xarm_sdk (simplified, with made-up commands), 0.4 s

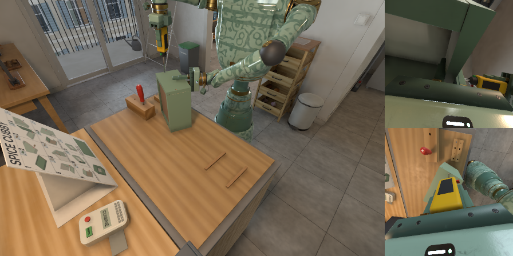R 472 -221 408, 2 -2 -100, -97 -25 -2, 42. L 494 -136 251, 68 -73 0, 0 0 100, 16. Base. Camera 1082 458 704, -56 -46 -68, -63 77 -1
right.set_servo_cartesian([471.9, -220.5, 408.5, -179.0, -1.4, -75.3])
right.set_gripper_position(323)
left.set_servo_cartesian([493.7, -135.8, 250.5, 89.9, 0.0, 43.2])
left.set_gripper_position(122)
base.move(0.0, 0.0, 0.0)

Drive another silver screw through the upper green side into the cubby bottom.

right.set_servo_cartesian([472.6, -220.5, 394.8, -179.6, -1.0, -76.2])
right.set_gripper_position(244)
left.set_servo_cartesian([493.6, -136.1, 250.0, 89.7, -0.1, 43.2])
left.set_gripper_position(3)
base.move(0.0, -0.1, 0.0)
